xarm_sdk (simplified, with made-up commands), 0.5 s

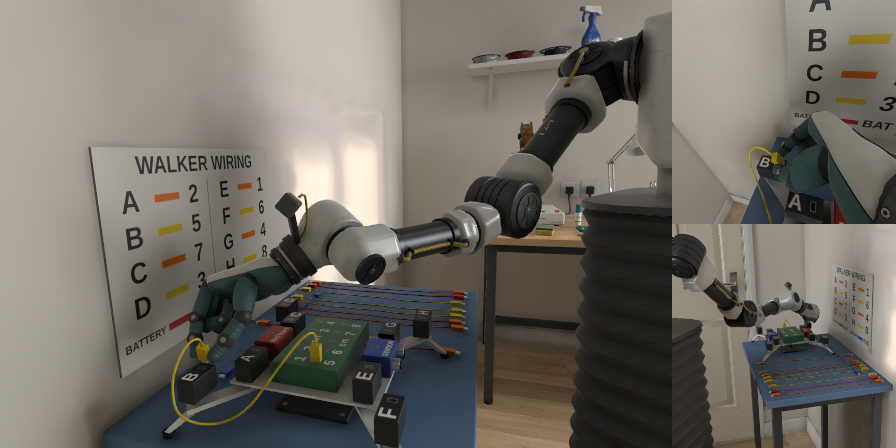R 741 -324 99, 60 29 -75, 52 -85 9, 1, tips 13 35 124, 17 57 126, 7 45 62, -11 43 56, -22 42 51. Base. Camera 881 144 324, -59 -79 -16, -80 60 -4
arm.set_servo_cartesian([741.4, -323.6, 99.2, 173.0, -41.1, 36.2])
arm.set_gripper_position(12)
arm.move_thumb(13.3, 34.8, 123.8)
arm.move_index(17.1, 57.1, 125.5)
arm.move_middle(6.5, 45.3, 62.5)
arm.move_ring(-10.6, 42.8, 55.6)
arm.move_little(-22.1, 42.1, 51.0)
base.move(0.0, 0.0, 0.0)

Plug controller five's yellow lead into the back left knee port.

arm.set_servo_cartesian([749.6, -320.0, 98.4, 183.0, -44.2, 19.4])
arm.set_gripper_position(0)
arm.move_thumb(17.3, 48.8, 118.8)
arm.move_index(18.6, 42.2, 119.9)
arm.move_middle(6.5, 45.3, 62.4)
arm.move_ring(-10.8, 43.1, 55.2)
arm.move_little(-21.5, 41.3, 51.2)
